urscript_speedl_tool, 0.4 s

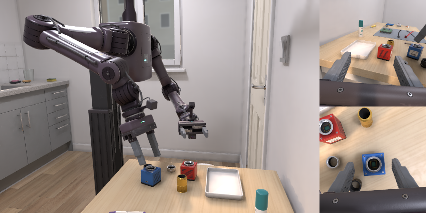R -40 303 721, 32 92 -22, -57 0 -82, 64. L 129 305 928, 3 0 -100, -100 0 -3, 74. Camera 1187, -1 20 98, 100 3 0

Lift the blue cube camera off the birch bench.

speedl(in_tool([-0.011, 0.002, 0.025, 0.00, 0.00, 0.00]), a=5) # right
rq_move(107) # right
speedl(in_tool([0.000, 0.000, 0.000, 0.00, 0.00, 0.00]), a=5) # left
rq_move(84) # left
